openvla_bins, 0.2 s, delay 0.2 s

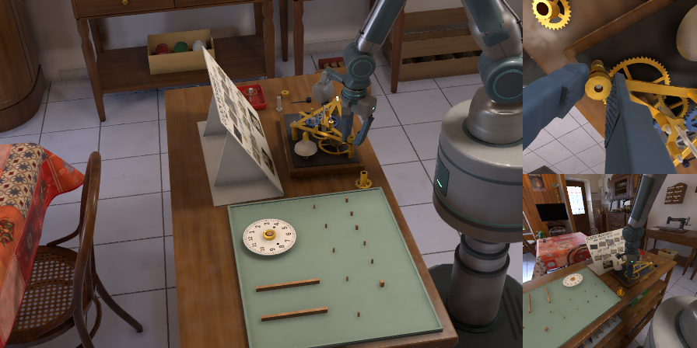R 241 -103 1987, -3 75 66, -78 -43 45, 23. Base. Camera 1242, -5 -79 -61

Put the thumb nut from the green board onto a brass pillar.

128 128 128 128 129 129 0 128 128 128
